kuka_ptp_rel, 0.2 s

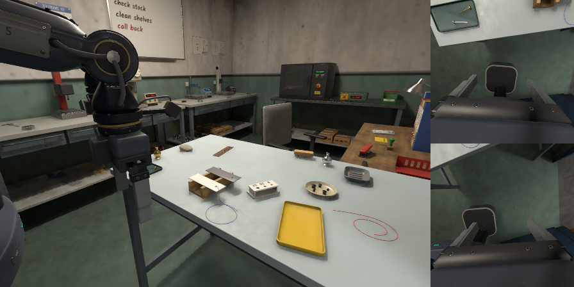R joints 17 7 4 94 -21 76 -8, 398 -372 223, 0 0 -100, 0 -100 0, 110. L joints -37 31 -5 81 -14 79 37, 445 18 242, 0 0 -100, 0 -100 0, 110. Torso joints 513. Base. Camera 317 -717 425, 58 75 -31, 79 -62 -2

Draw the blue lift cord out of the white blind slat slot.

R: PTP_REL {A1 0.01, A2 0.11, A3 -0.02, A4 -0.16, A5 0.04, A6 0.10, A7 -0.05}
L: PTP_REL {A1 0.01, A2 0.12, A3 0.01, A4 -0.23, A5 0.01, A6 0.18, A7 -0.02}
